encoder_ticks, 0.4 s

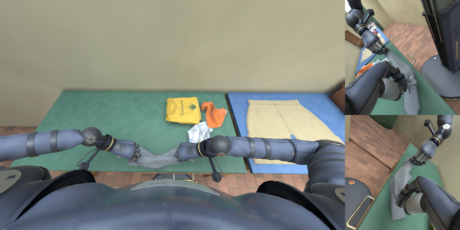R joints 43 50 -93 133 46 -43 -7, 238 -44 930, 0 7 -100, -2 100 7, 0, tips 16 45 122, 20 58 126, 4 55 124, -13 52 122, -28 54 110. L joints 49 80 -98 131 90 -35 -64, 231 211 930, -1 -4 -100, 14 99 -4, 0, tips 17 -45 121, 21 -60 125, 4 -57 124, -12 -54 122, -27 -56 110. Torso joints 833. Base. Head 3 58. Camera 119 4 1530, 53 3 -85, 5 -100 0
2537,2621,994,3564,2570,1563,1969,0,16,45,122,20,58,126,4,55,124,-13,52,122,-28,54,110,2610,2961,935,3542,3071,1653,1319,0,17,-45,121,21,-60,125,4,-57,124,-12,-54,122,-27,-56,110,833,0,0,2048,2082,2709

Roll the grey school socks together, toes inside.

2502,2616,982,3538,2532,1586,1962,0,17,59,116,20,45,121,4,54,123,-13,52,122,-28,54,110,2582,2941,920,3517,3056,1673,1288,0,18,-56,116,20,-49,121,4,-54,123,-12,-55,122,-27,-56,110,833,0,0,2048,2080,2709
